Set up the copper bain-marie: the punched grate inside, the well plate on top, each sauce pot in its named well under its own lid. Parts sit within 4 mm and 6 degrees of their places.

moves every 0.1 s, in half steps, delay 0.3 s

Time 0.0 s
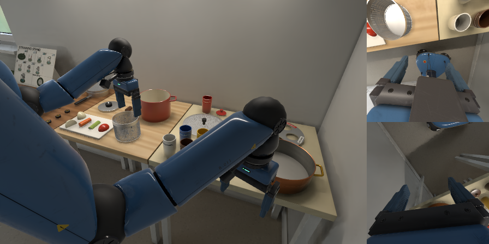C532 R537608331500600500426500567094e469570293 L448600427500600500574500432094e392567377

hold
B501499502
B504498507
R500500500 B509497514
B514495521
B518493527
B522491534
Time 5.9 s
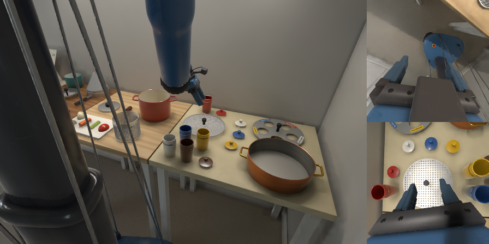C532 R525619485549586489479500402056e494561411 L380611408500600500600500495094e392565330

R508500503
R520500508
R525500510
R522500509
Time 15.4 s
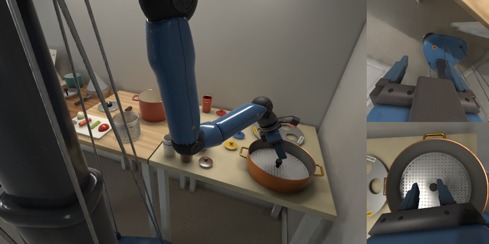C532 R601636410550586490481500402044e504592371 L379630408500600500600500495094e392584330

R538472593498486492500
R539474594500486491500
R539478594501486493500
R539480594501486493500
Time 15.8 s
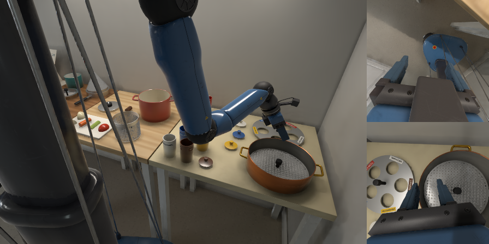C532 R610627432556583494491499400056e516588384 L379630408500600500600500495094e392584330

R538482595503486492500
R538484595503486492500
R536486592501488493500
R533488582502490495500
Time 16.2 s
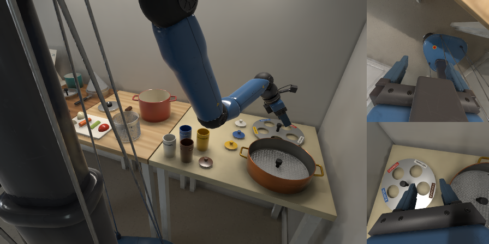C532 R617623450560580500500500400056e524583393 L379630408500600500600500495094e392584330

R525492562503492496500
R516494539501494497500
R507498519
hold
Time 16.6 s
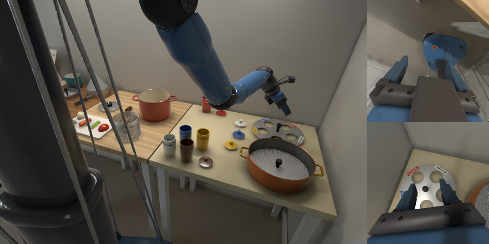C532 R625621469563577505508500400056e532573406 L379630408500600500600500495094e392584330

hold
L500500500
R500510500e499512498 L500510500e500510500
R500526500e499528498 L500526500e500526500
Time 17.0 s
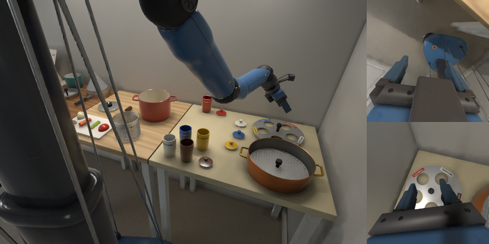C532 R626620473564577507510500401056e535569410 L379630408500600500600500495094e392584330

R500540500e499540498 L500540500e500538500
R500548500e500542500 L500548500e501540497
R500550500e500542500 L500550500e501540497
R500544500e500542500 L500544500e500540500
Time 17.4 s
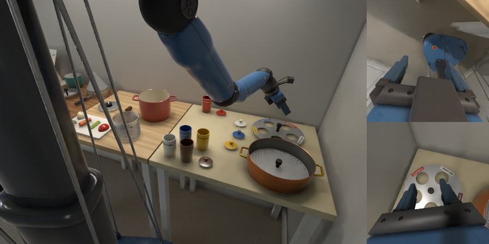C532 R626626473564577507510500401056e535574410 L379635408500600500600500495094e392589330

R500530500e499544498 L500532500e500542500
R500512500e499530498 Le501528502
hold
hold
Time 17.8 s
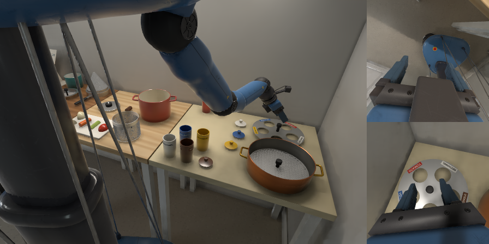C532 R626635473564577507510500401056e535581410 L379644408500600500600500495094e392596330

hold
hold
R500512500
R502526499
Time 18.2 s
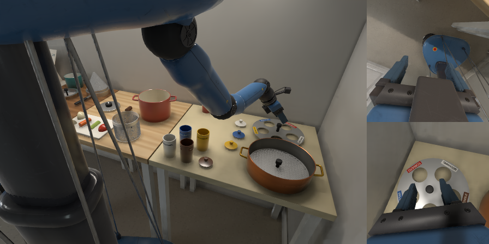C532 R626636473564577507510500401056e535585410 L379645408500600500600500495094e392599331

R502538499
R500542500500500500460
R500538500500500500460
R500530500500500500460
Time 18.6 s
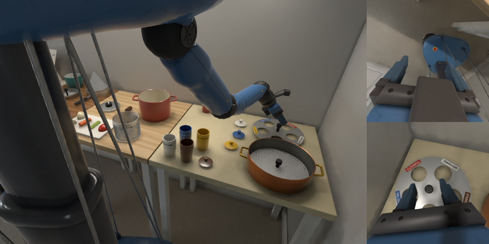C532 R627641473564577507510500401056e536584411 L379645408500600500600500495094e392599331

R500516500
hold
R497498499500500500469
hold
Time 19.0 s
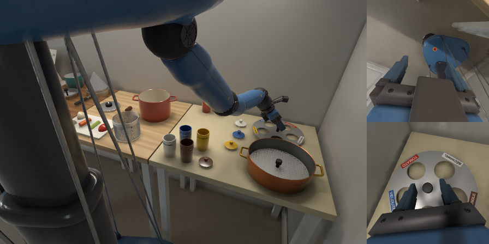C532 R627647473564577506510500400052e537582412 L379645408500600500600500495094e392599331

R500500500
hold
hold
hold
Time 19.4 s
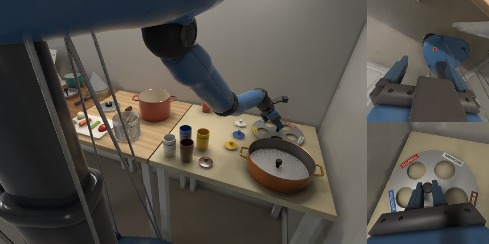C532 R626647473564577507510500400023e536582412 L379645408500600500600500495094e392599331

R500486500
R500470500
R503442501 L499500498
R498420496
R490408485
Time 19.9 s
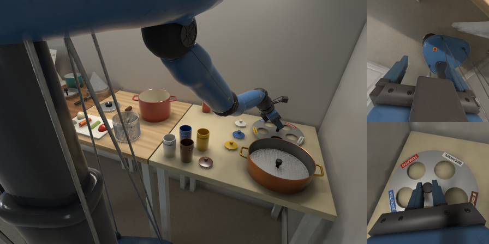C532 R626647473564577506510500400023e536583411 L379645408500600500600500495094e392600331

R482408469
R472424445
R461442423
R455462411
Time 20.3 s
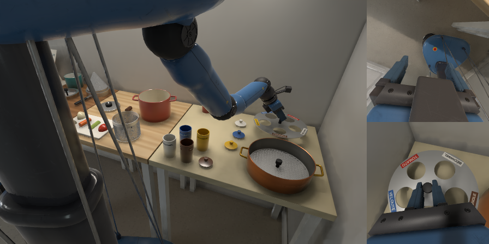C532 R626632472563577507510500401023e534586409 L380645408500600500600500495094e392599330

R453474407
R450486407
R450492407
R449500405499502498500
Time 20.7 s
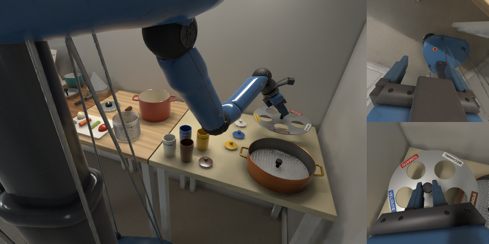C532 R618619457563577507510501401023e526596398 L380645408500600500600500495094e392599330

R452504406
R455510415
R461512428
R474514448
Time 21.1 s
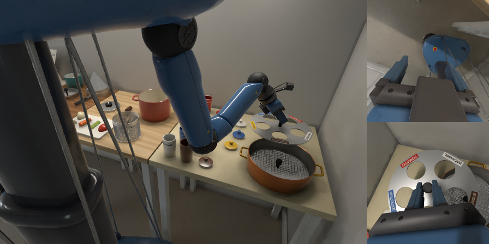C532 R607617436564577507510500401023e515604384 L379645408500600500600500495094e392599330

R484514468
R493508486
hold
hold
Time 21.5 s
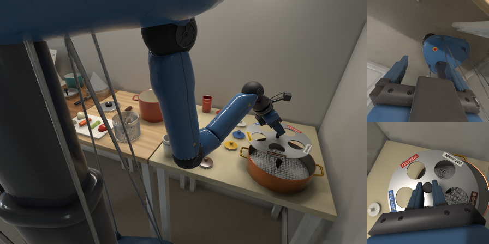C532 R599621420564576506510500400023e502608372 L379645408500600500600500495094e392599330

R499500489
R501502475
R501506459
R503508449500502500500
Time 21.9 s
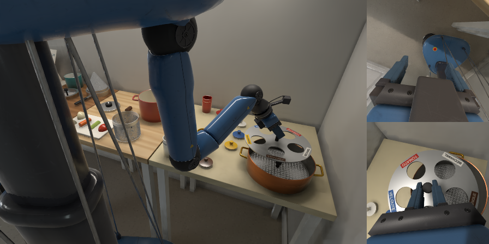C532 R598622419564577506509500400023e502608371 L380645408500600500600500495094e392599330

R502514452
R502516461
R500518478
R498518492
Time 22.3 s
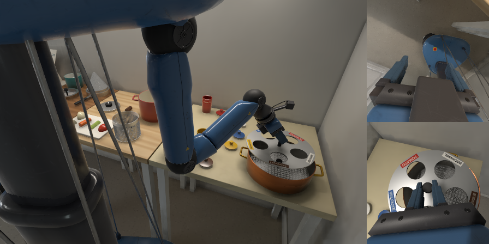C532 R599624411564577506509500400023e499609368 L379645408500600500600500495094e392599330

R499518498
R500518500501500502521
hold
hold
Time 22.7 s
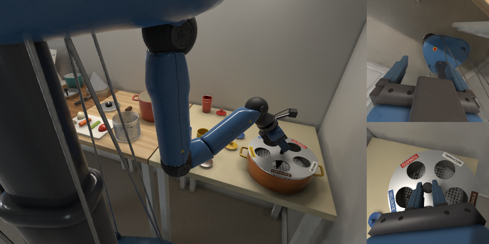C532 R600629406564577506509500400023e495609366 L379645408500600500600500495094e392599330

hold
hold
hold
hold
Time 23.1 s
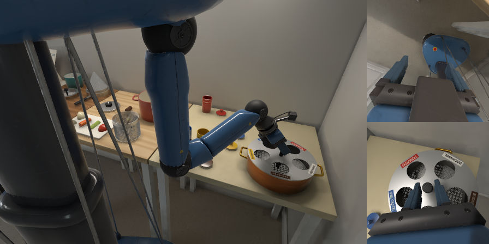C532 R600630406564577506509501400044e495609366 L379645408500600500600500495094e392599330

hold
R494486501
R484470504
R462456508
R436452515499500498538
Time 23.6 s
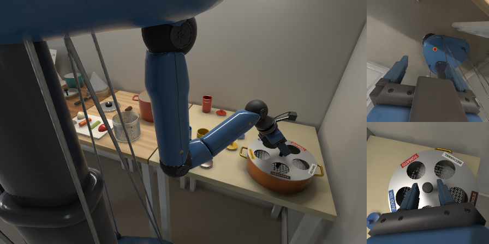C532 R599630406563577506509501400044e495609366 L379645408500600500600500495094e392599330

R417456518
R407464520
R402474523
R400480524
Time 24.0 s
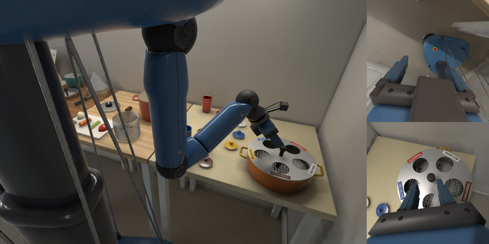C532 R586620409564576506509500400044e490609362 L379645408500600500600500495094e392599330

R399484522
R399486522
R398490525
R398494525500498500500
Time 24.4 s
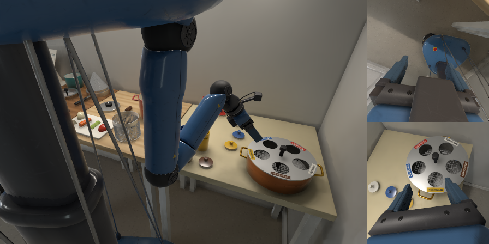C532 R567615413564576506509500400082e485608356 L379645408500600500600500495094e392599330

R402500523
R412504520
R434510516
R458514510
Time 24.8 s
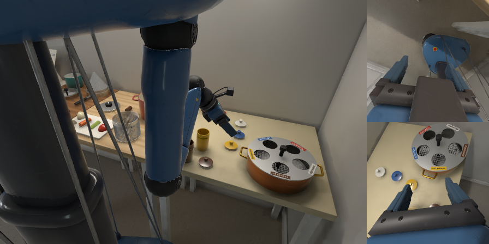C532 R545613418565576506510500400082e487607347 L379645408500600500600500495094e392599330

R480510506
R494504501
hold
hold
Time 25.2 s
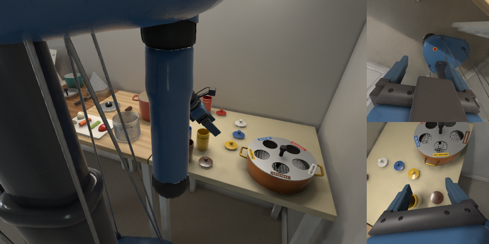C532 R532615421565576506510500400082e493607346 L379645408500600500600500495094e392599330

B500501500
B500508500
B500520500
B499532500
R489494501 B499540500
B499543500
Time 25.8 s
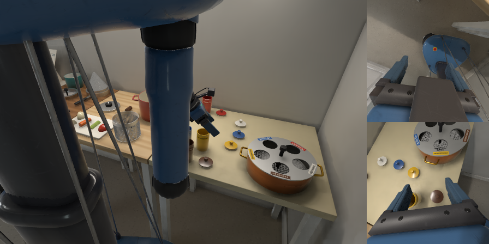C532 R531615421564577506510500400082e489607346 L378645408499600500600501495094e388599331

B499539500
B499530500
B500516499
hold
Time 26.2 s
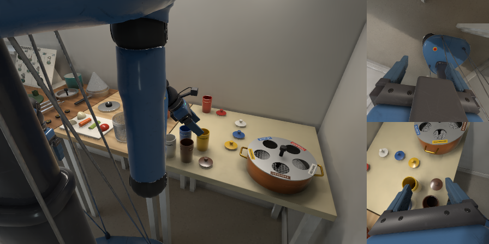C532 R511615421565576506510500400082e471607346 L359645409500600500600500495094e370599331

hold
hold
hold
hold
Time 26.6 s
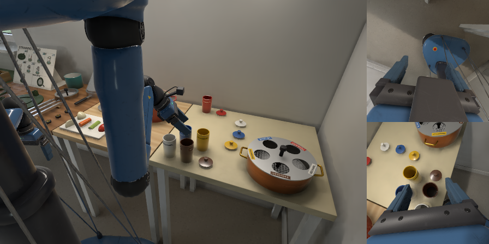C532 R506615421565576506510500400082e467607347 L353645409500600500600500495094e366599331

R493508499
R496524500
R496542502
R496550502
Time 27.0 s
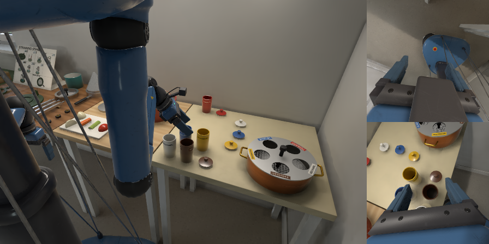C532 R506615421564576506510500400082e467607346 L354645409500600500600500495094e366599331

R496542500
R495530498
R496514500
R500504500
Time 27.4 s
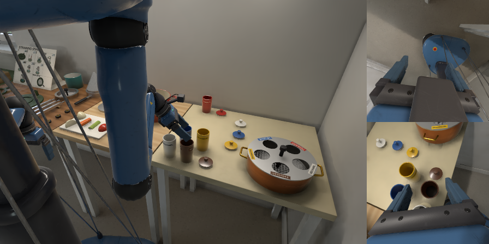C532 R505623421564576506509500400082e468606343 L354645409500600500600500495094e366599331

hold
hold
hold
hold
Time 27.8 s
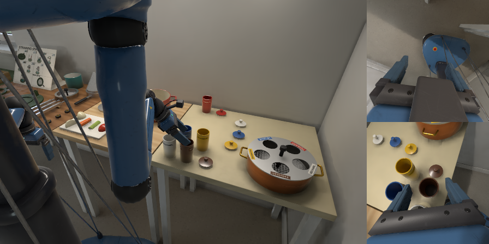C532 R505627421565576506510500400082e468605341 L354645409500600500600500495094e366599331

R500498500
hold
hold
hold
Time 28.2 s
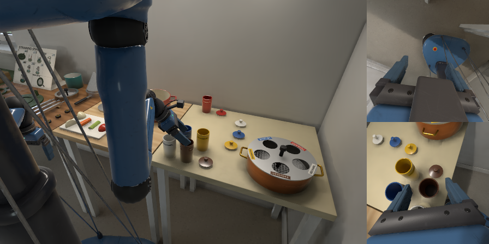C532 R505627421564576506510500400082e468605341 L354645409500600500600500495094e366599331

R504510503
R506524504
R507538501
R504544500501498502465
R502540499
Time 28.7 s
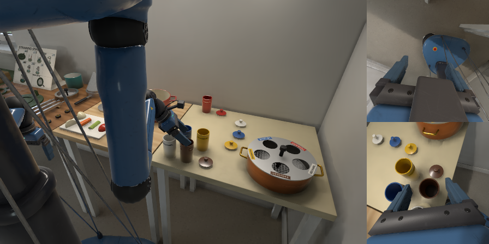C532 R506630422564576506510500400082e467605341 L354645409500600500600500495094e366599331

R500530500
R498516501
hold
hold
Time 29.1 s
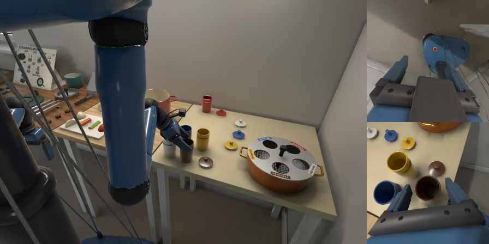C532 R506637422564577507510500401082e467605339 L354645409500600500600500495094e366599331

hold
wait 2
R500486500
R502468499
R509446495500502500500
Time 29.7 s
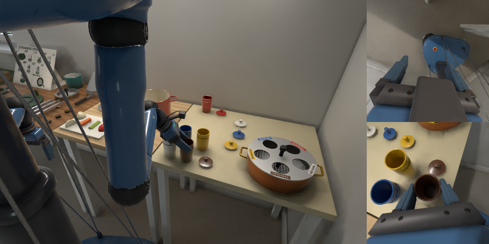C532 R506639422564577507510500401057e467605339 L354645409500600500600500495094e366599331

R521430492
R543424483499504498500
R563426474499508498500
R578438469500510500500
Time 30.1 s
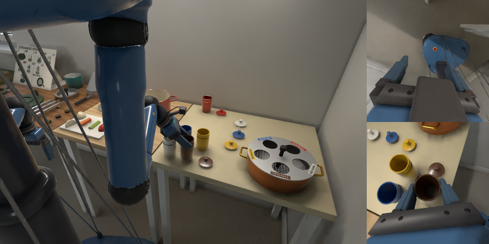C532 R507632421564577507510500401057e466605340 L354645409500600500600500495094e366599331

R588452466499510498500
R595464462501510497500
R597472462501510497500
R599480461499512498500
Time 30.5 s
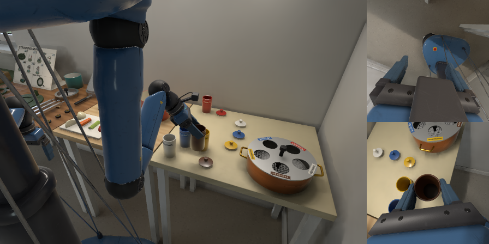C532 R520617416563577504505500400057e461606346 L354645409500600500600500495094e366599331

R599486461499512498500
R601492460499512498500
R601496460499512498500
R601500460499512498500
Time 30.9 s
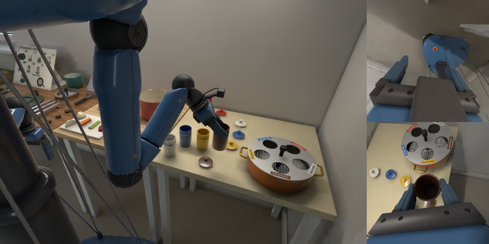C532 R541611408564577499498500400057e460608357 L354645409500600500600500495094e366599331

R601504460500510500500
R600508462500510500500
R598510463499510498500
R588514466499510498500
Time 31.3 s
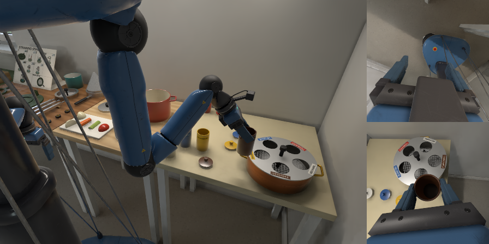C532 R563610400564577493489500401057e470609367 L354645409500600500600500495094e366599331

R577516470502508499500
R554516479
R532516488500502500500
R513510495499502498500
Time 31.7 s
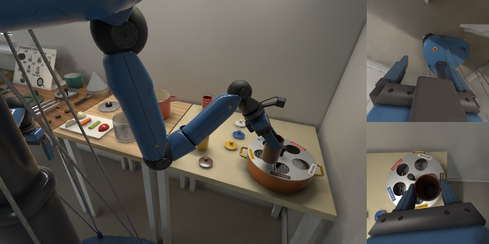C532 R586613391563577488481500402057e486607372 L354645409500600500600500495094e366599331

hold
hold
R500498500
R500500500
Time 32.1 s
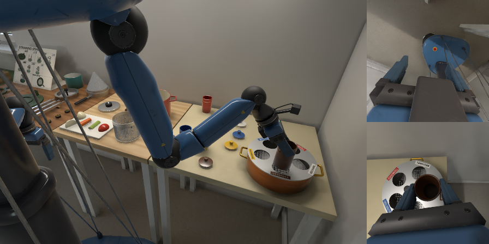C532 R592616388563577487479500402057e488606372 L354645409500600500600500495094e366599331

R502508499
R502516499501500502500
R499520498
R497524499
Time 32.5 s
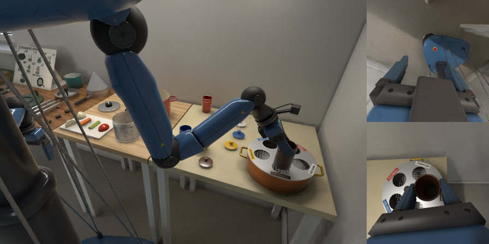C532 R593616388563576487479500402057e488606372 L354645409500600500600500495094e366599331

R498532501
R500540500
R500548500
R500550500
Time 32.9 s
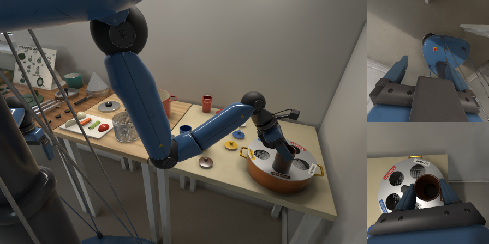C532 R593622388562577487479501402057e486607372 L354645409500600500600500495094e366599331

R498540501
R498526501500500500516
R500512500
hold
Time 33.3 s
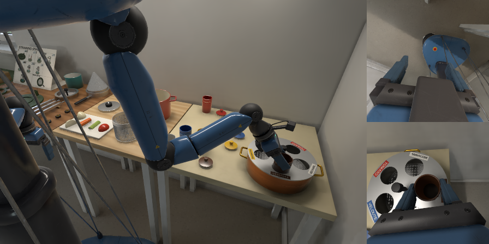C532 R593632388562577487479500402057e483607371 L354645409500600500600500495094e366599331

hold
hold
hold
hold
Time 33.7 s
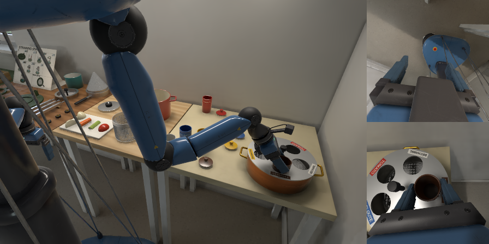C532 R593634388563577487479501402067e482607371 L354645409500600500600500495094e366599331

hold
R499482498
R498464501
R497446508
R494438519500498500500
